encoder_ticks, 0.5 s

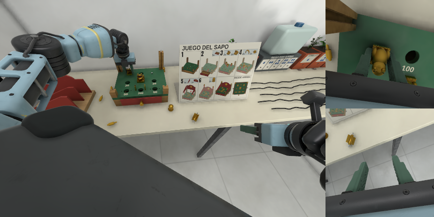R joints 76 37 -40 135 -129 104 42, 466 -146 186, 52 25 -82, 43 -90 0, 49. L joints 121 50 -108 54 -85 72 38, 632 526 95, 15 10 -98, 56 -83 0, 32. Torso joints 405. Base. Camera 180 35 504, 55 29 -78, 47 -88 0
2914,2468,1596,3587,582,3227,2531,49,3429,2622,819,2667,1078,2866,2483,32,405,0,0,2048

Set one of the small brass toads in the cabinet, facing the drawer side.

2916,2466,1595,3586,582,3228,2531,49,3427,2627,818,2673,1077,2863,2484,0,405,0,0,2048
